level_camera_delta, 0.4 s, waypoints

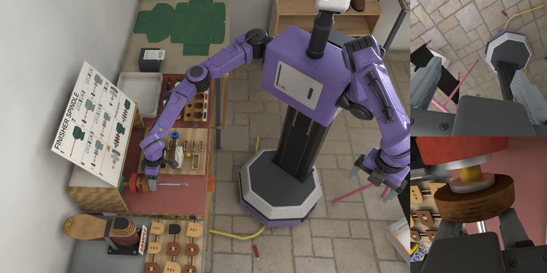R -257 1246 646, -11 96 -26, 5 26 96, 47. L 420 854 422, 0 100 0, -73 0 69, 94. Camera 1347, -3 82 57, 100 4 0

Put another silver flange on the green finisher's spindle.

R499500500500500500515 L500500500500500500500
